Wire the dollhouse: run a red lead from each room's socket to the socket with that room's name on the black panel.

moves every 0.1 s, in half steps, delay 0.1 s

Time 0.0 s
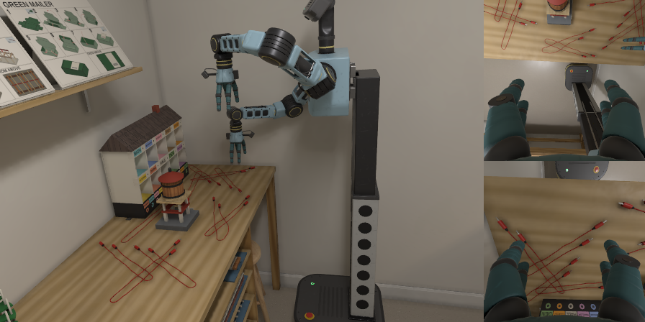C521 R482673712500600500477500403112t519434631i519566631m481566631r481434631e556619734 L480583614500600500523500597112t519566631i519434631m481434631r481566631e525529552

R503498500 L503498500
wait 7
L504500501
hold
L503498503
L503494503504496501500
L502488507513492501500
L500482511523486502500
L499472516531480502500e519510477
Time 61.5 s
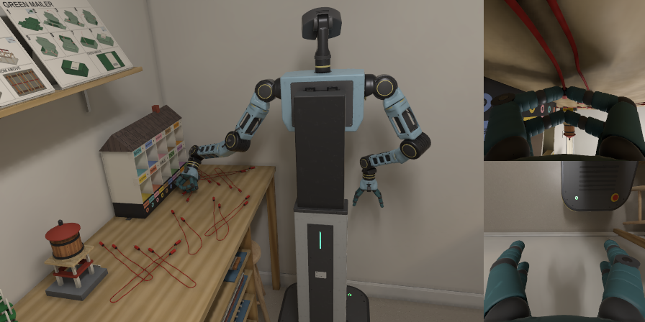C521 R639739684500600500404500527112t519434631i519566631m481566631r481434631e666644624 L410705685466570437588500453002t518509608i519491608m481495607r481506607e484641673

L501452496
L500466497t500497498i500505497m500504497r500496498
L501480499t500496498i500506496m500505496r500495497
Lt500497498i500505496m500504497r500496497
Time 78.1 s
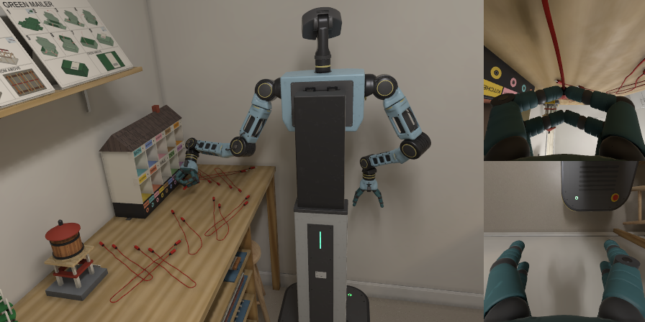C521 R639739684500600500404500527112t519434631i519566631m481566631r481434631e666644624 L416691671476570432594500466002t519508609i519490609m481495607r481505607e490645664

L496440524500548500500i500516487m500512490
L498440526499548501500t500489491i500516486m500512489r500487489
L498438528499548501500i500517485m500513489
L499436530499548501500r500487488
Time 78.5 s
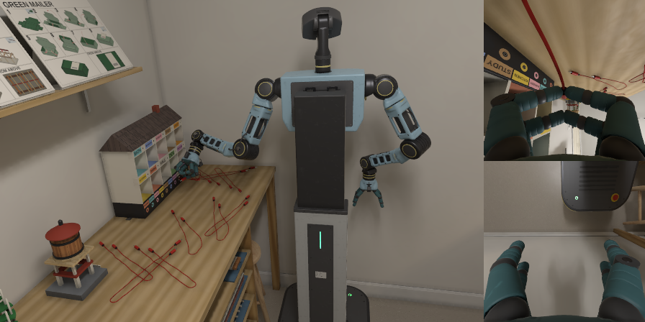C521 R639739684500600500404500527112t519434631i519566631m481566631r481434631e666644624 L415681676458570442581501442002t519508609i519490609m481495607r481505607e493645656

L499436530500548500500t500488490i500518484m500514488r500486487
L498436531500548500500m500514487
L498436531500548500500i500519483
L498438531497548500500t500487489i500519482m500515486r500485486
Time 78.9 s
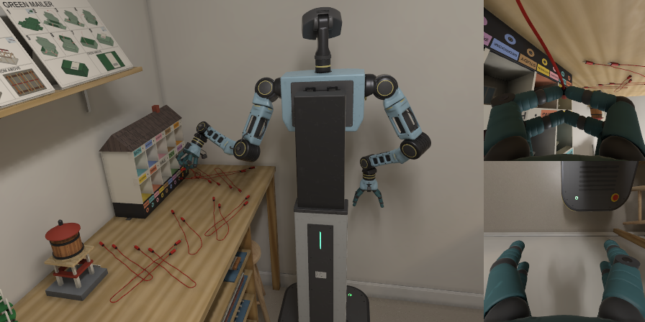C521 R639739684500600500404500527112t519434631i519566631m481566631r481434631e666644624 L414671681443569456562501422002t519508609i519490609m481495607r481505607e494644648

L500440533499548501500
L498444534500548500500i500520481m500516485r500484485e488480464
L498446534500548500500
L495450534500548500500t500486488i500521480m500516484r500483484
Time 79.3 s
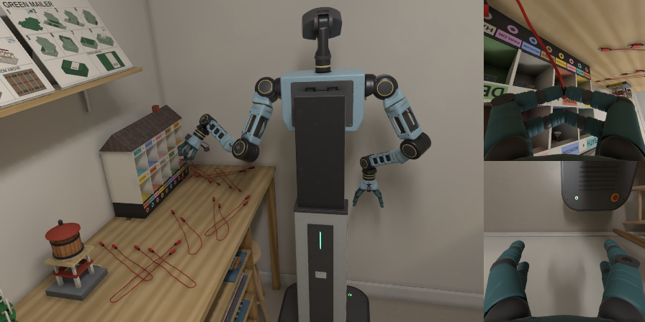C521 R639739684500600500404500527112t519434631i519566631m481566631r481434631e666644624 L413661687433569473538500408002t519508609i519490609m481495607r481505607e493641642

L494452533500548500500t500487488i500520481m500515485r500484484
L494458533500548500500t500489491i500517486m500512490r500488489
L492462531500548500500t500492494i500513490m500508493r500491493
L492470529500548500500t500493495i500511492m500507495r500493495
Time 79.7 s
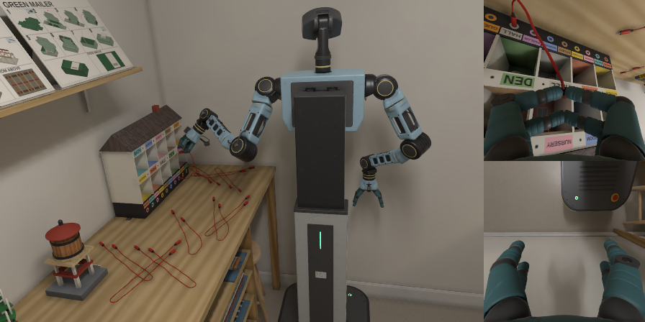C521 R639739684500600500404500527112t519434631i519566631m481566631r481434631e666644624 L412653694428569492511500401002t519508609i519490609m481495607r481505607e491638637

L491476527501546501500
L491484524501544501500t500492494i500512490m500509493r500491493
L491490521501538501500
L493494516500530500500t500491493i500514489m500511491r500489491
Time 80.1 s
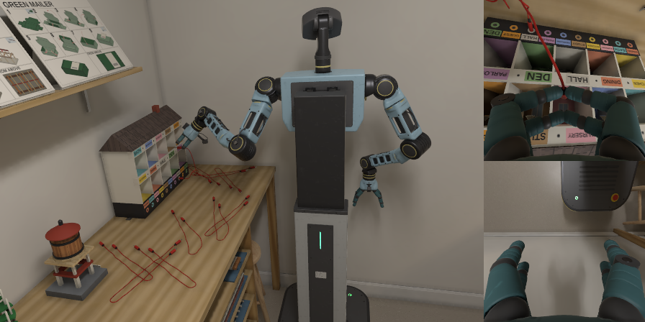C521 R639739684500600500404500527112t519434631i519566631m481566631r481434631e666644624 L410650699429569511485500401002t519508609i519490609m481494607r481505608e490635632

L496498510500522500500r500490491
L497498506t500493495i500511492m500508494r500492494
hold
hold
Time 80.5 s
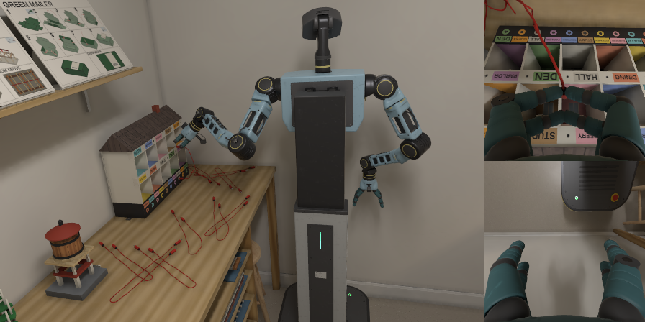C521 R639739684500600500404500527112t519434631i519566631m481566631r481434631e666644624 L409650701430569519473500404002t519508609i519490609m481495607r481505608e489633630

hold
L493522499500502497500
L486546498
L474562498498504496500
L467562497498504496500t500492494i500512490m500509493r500491492
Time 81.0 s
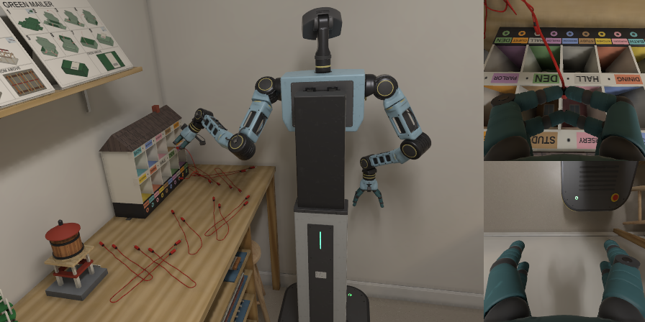C521 R639739684500600500404500527112t519434631i519566631m481566631r481434631e666644624 L408652701431570520473500404002t519508609i519490609m481495608r481505608e489633630

L465552500498504496500t500491493i500514489m500511491r500489491
L466540501498502496500t500489491i500516486m500513489r500487488
L473526502500502497500t500488490i500518484m500514487r500486486
L480514503t500487489i500520482m500516485r500484485
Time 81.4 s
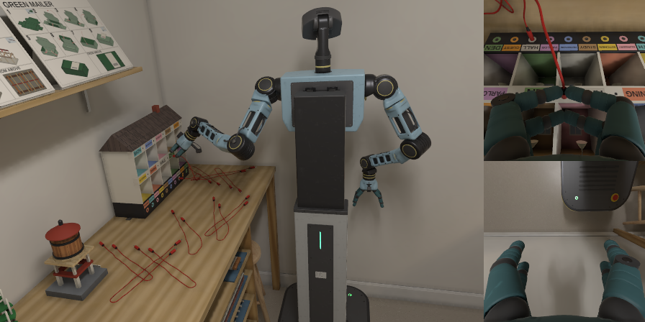C521 R639739684500600500404500527112t519434631i519566631m481566631r481434631e666644624 L403662701433572520471500404002t519508609i519490609m481495607r481505608e488633632

L487506502i500519482m500515485r500485485
L490502502t500490492i500516487m500512490r500488490
L489498503t500492495i500512491m500508494r500492494
L487498502m500507495
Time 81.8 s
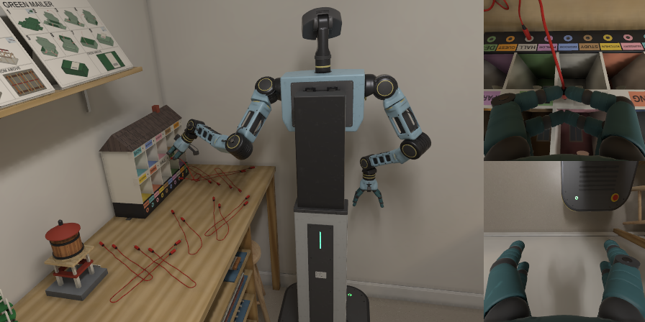C521 R639739684500600500404500527112t519434631i519566631m481566631r481434631e666644624 L400664701434572521470500405002t519508609i519490609m481495607r481505607e486633633

L486498503
L486500503
L487500505
L487500505t500492493i500513490m500509492r500491492
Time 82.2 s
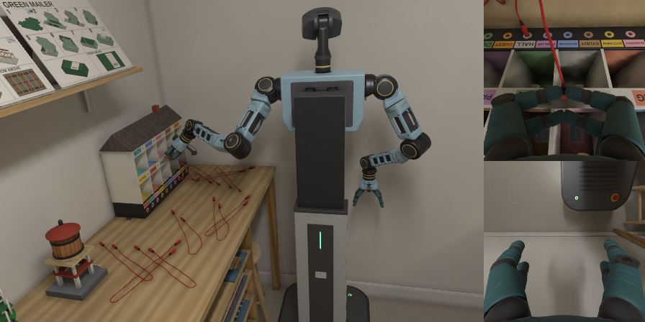C521 R639739684500600500404500527112t519434631i519566631m481566631r481434631e666644624 L397664702434572521470500405002t519508609i519490610m481495608r481505608e485632634

L487500505t500491492i500515488m500511490r500489490
Lt500489491i500517485m500513488r500487488
Lt500488490i500519483m500514487r500485486
L494500500500500500500t500487489i500520481m500516485r500484484
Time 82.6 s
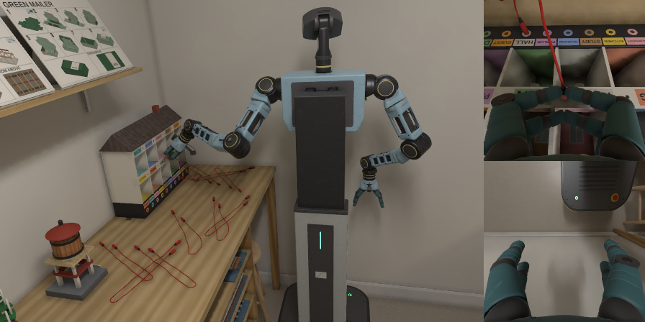C521 R639739684500600500404500527112t519434631i519566631m481566631r481434631e666644624 L396664702434572521470500405002t519508609i519490610m481495607r481505608e484632635

Lt500486487i500522478m500517483r500483482
hold
L496500502502500507500t500484485i500523475m500519480r500481479
L496498502505500518500i500524474m500519479r500480478
L496496502509500528500t500484484
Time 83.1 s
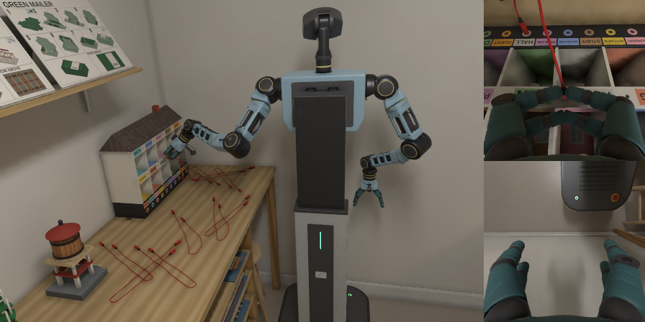C521 R640739684500600500404500527112t519434631i519566631m481566631r481434631e666644624 L396664702434572521470500405001t519508609i519490610m481495607r481504607e484632635

L494494500512500534500
L493496502511500529500
L489500503506500520500
L483502506
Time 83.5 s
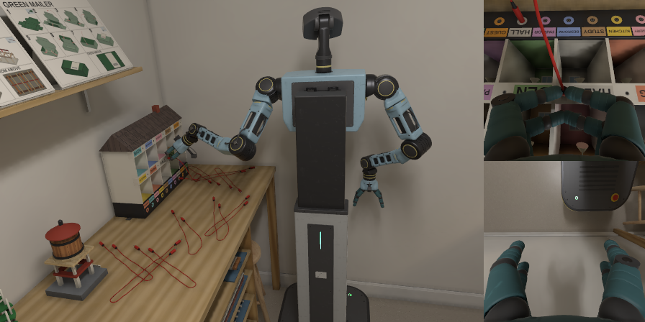C521 R640739684500600500404500527112t519434631i519566631m481566631r481434631e666644624 L396663702423559524470500405001t519508608i519490610m481495607r481504607e490636634

L478504506
L475504506
L478506506
L479504508
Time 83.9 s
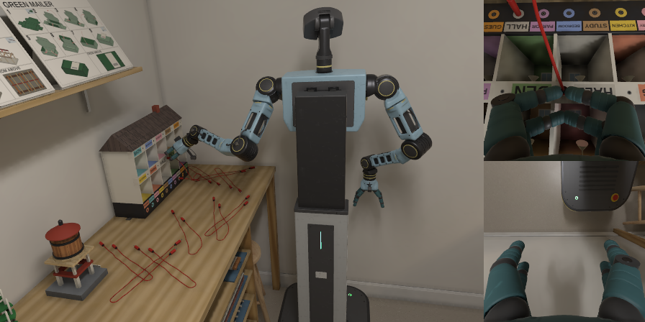C521 R640739684500600500404500527112t519434631i519566631m481566631r481434631e666644624 L395663703421556525470500405001t519508608i519490609m481495607r481504607e491636634

L479502508
hold
hold
L492500503
L501498499t500484486r500481479
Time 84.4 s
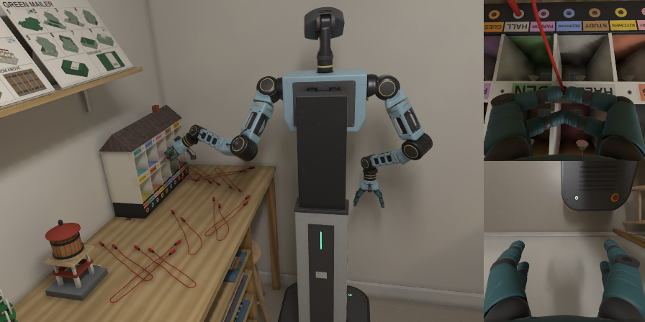C521 R640739683500600500404500527112t519434631i519566631m481566631r481434631e666644624 L395663703421557525470500405002t519508608i519490609m481495607r481504607e490636635

L504498498t500489490i500518482m500513486r500487486
Lt500500498i500505494m500500497r500500497
Lt500508500i500494499m500489501r500511501
Lt500509501i500492500m500488502r500512502
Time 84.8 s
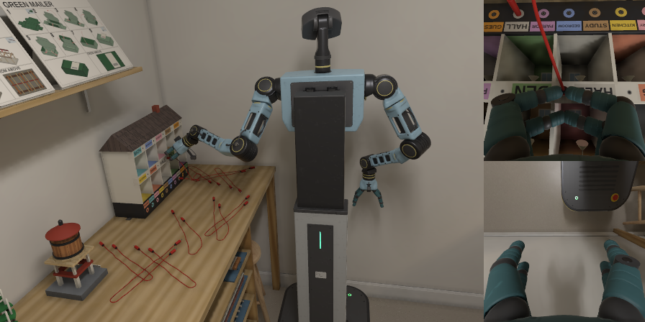C521 R639739684500600500404500527112t519434631i519566631m481566631r481434631e666644624 L395663703421556525470500405002t519508608i519490609m481495607r481505607e491636634

Lt500509502i500490502
Lt500504501i500494501
Li500498501
L504498498t500499500
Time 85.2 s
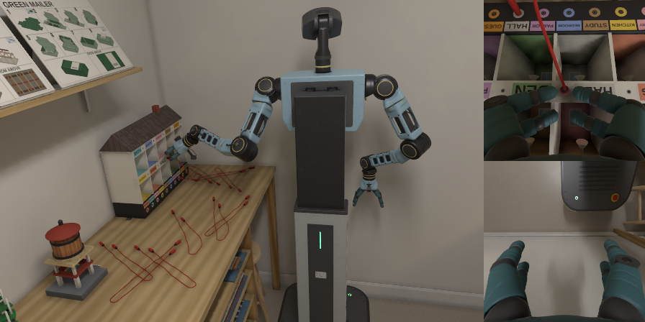C521 R639739684500600500404500527112t519434631i519566631m481566631r481434631e666644624 L395663702421556525470500405019t519518609i519483609m481484608r481516609e491637634

L513492495500500497500i500501500
L524486492497498494500
L539478488497498492500
L550472484495498490500
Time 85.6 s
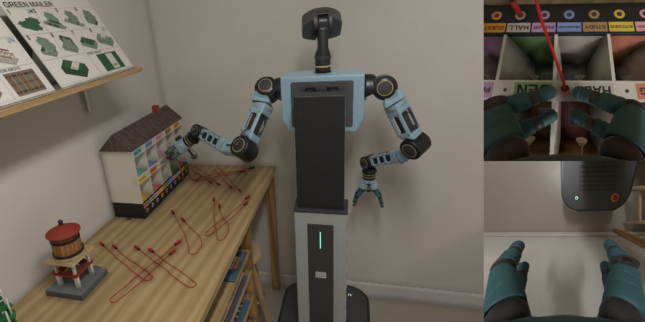C521 R639739684500600500404500527112t519434631i519566631m481566631r481434631e666644624 L397662702422557525470500405018t519517609i519483609m481483609r481517609e492636633

L558468483497498489500
L558468483495496487500
L542476487
L522486494498498493500
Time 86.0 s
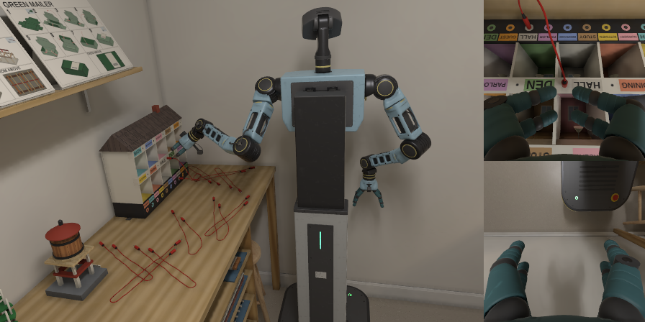C521 R639739684500600500404500527112t519434631i519566631m481566631r481434631e666644624 L405657699425562522472500404018t519517609i519483609m481483609r481517609e495635629

hold
hold
hold
hold
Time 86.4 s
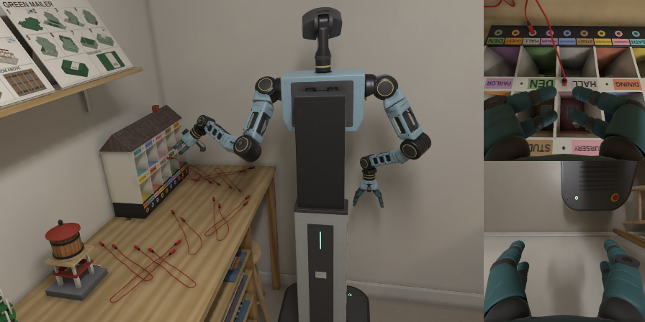C521 R639739684500600500404500527112t519434631i519566631m481566631r481434631e666644624 L408656699426564521473500404018t519517609i519483609m481483609r481517609e495635628

Le512514511
Le529536533
Le546554557
Le553560572
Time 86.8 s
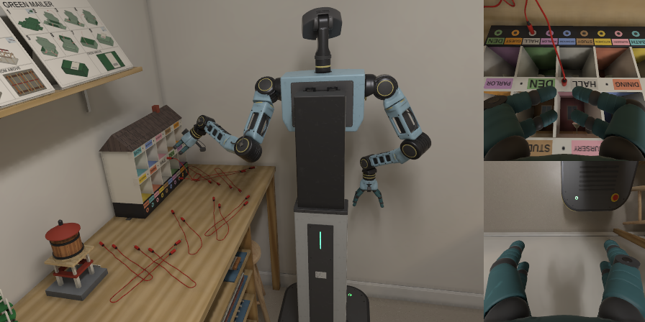C521 R639739684500600500404500527112t519434631i519566631m481566631r481434631e666644624 L408656699427564521472500404018t519517609i519483609m481483609r481517609e496636630

Le555558582
Le553552586
L501500499e540538571
hold
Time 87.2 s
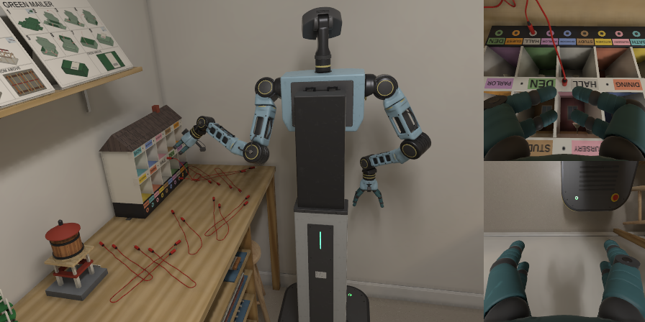C521 R639739684500600500404500527112t519434631i519566631m481566631r481434631e666644624 L408656699427565521472500404018t519517609i519483609m481483609r481517609e505646642

hold
hold
hold
L513498495500490500500t500502500i500498500m500498501r500502500
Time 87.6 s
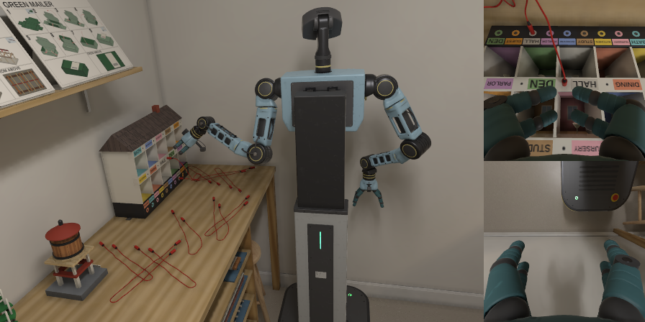C521 R639739684500600500404500527112t519434631i519566631m481566631r481434631e666644624 L408656699427564521472500404018t519517609i519483609m481483609r481517609e508648647

L528496494500480500500
L548496490500468500500
L560498488500458500500
L566500488500452500500
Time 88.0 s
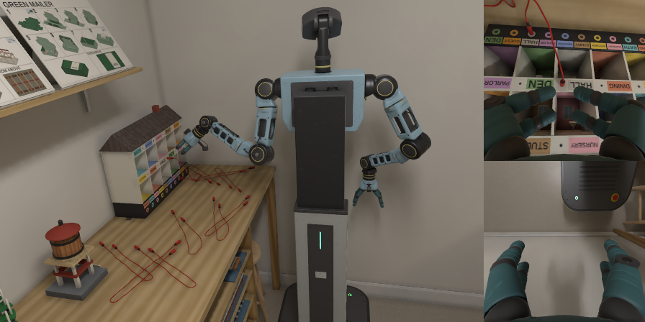C521 R639739684500600500404500527112t519434631i519566631m481566631r481434631e666644624 L412656698425565515481500402021t519519609i519481609m481482609r481518609e511650650

L569504491501450499500
L568508492500450497500
L566512497500450497500
L565514498500448497500
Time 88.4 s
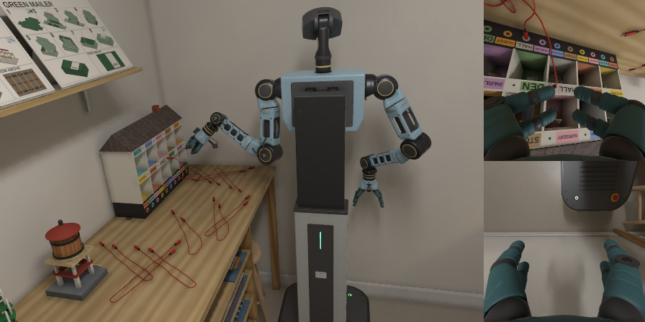C521 R639739684500600500404500527112t519434631i519566631m481566631r481434631e666644624 L423656696424565495508501400021t519519609i519481609m481481609r481519609e520652657

L564518500500448497500
L561522502500448497500
L558526505500448497500
L554528507501448499500
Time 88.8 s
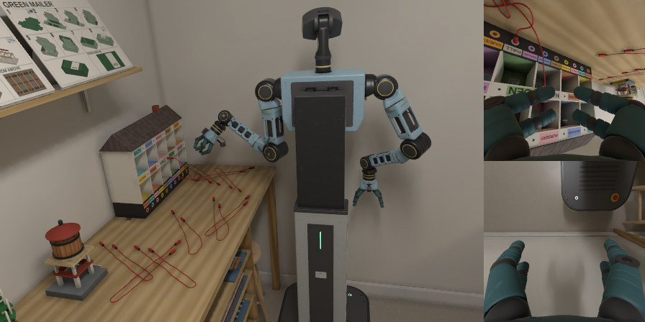C521 R639739684500600500404500527112t519434631i519566631m481566631r481434631e666644624 L433659695430566473536500407021t519519609i519481609m481481609r481519609e527652666

L553530508501450499500
L548534510501450499500
L547536511500450497500
L540540513501450499500
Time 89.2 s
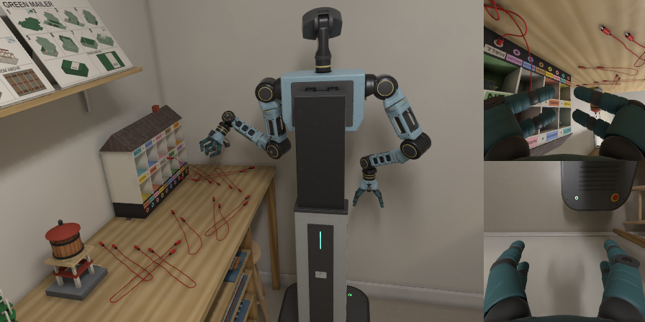C521 R639739684500600500404500527112t519434631i519566631m481566631r481434631e666644624 L443664696441567455561501421021t519519609i519481609m481481609r481519609e530651674

L536542515501450499500
L532544516501450499500e496484562
L527546518501450499500e501476575
L523550519501450499500e503468588
